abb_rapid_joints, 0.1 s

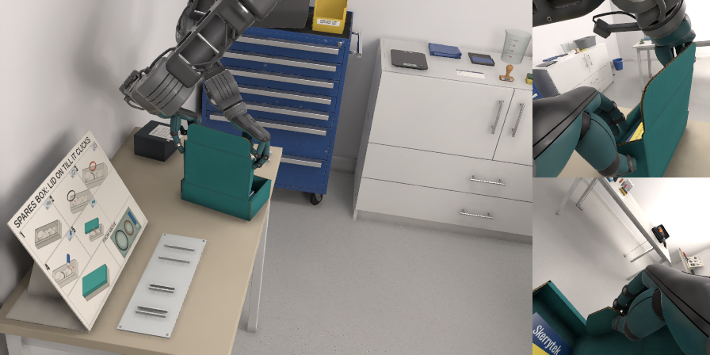R joints 16 13 -97 104 43 -59 -69, 12 141 171, 10 24 -96, -89 45 2, 0, tips 16 41 123, 25 52 125, 7 54 125, -10 43 56. L joints 43 14 -100 85 91 -84 -80, 166 19 164, -23 34 -91, 93 35 -11, 38, tips 14 -17 125, 24 -70 126, 6 -70 125, -10 -41 65. Torso joints 680. Base. Camera 351 1560 1017, -22 -83 -52, -97 21 9
T_ROB_R: MoveAbsJ [16.5,12.7,-97.1,104.3,42.6,-58.6,-69.3], vmax, fine, tool0;
T_ROB_R: g_MoveTo 0.0;
T_ROB_R: Set_thumb [15.7,40.5,123.3];
T_ROB_R: Set_index [25.2,51.8,125.0];
T_ROB_R: Set_middle [6.7,53.5,124.8];
T_ROB_R: Set_ring [-9.8,43.0,56.0];
T_ROB_L: MoveAbsJ [43.4,13.6,-99.6,85.0,91.4,-84.3,-79.6], vmax, fine, tool0;
T_ROB_L: g_MoveTo 37.8;
T_ROB_L: Set_thumb [14.0,-17.3,124.8];
T_ROB_L: Set_index [24.1,-69.7,125.5];
T_ROB_L: Set_middle [6.2,-70.5,125.2];
T_ROB_L: Set_ring [-9.9,-40.8,64.6];
Set_torso [679.8];
Set_base [0.0,0.0,0.0];

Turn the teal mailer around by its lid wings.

T_ROB_R: MoveAbsJ [16.5,12.6,-97.1,104.4,42.5,-58.8,-69.2], vmax, fine, tool0;
T_ROB_R: Set_thumb [18.3,67.6,109.6];
T_ROB_R: Set_index [19.5,35.9,117.1];
T_ROB_R: Set_middle [5.3,42.3,119.1];
T_ROB_R: Set_ring [-9.8,42.6,56.0];
T_ROB_L: MoveAbsJ [42.1,16.0,-97.5,85.4,93.2,-81.1,-74.6], vmax, fine, tool0;
T_ROB_L: g_MoveTo 42.9;
T_ROB_L: Set_thumb [15.4,-15.8,124.3];
T_ROB_L: Set_index [24.0,-74.0,125.4];
T_ROB_L: Set_middle [6.2,-74.1,125.1];
T_ROB_L: Set_ring [-9.9,-40.9,64.9];
Set_base [0.0,-0.1,0.0];
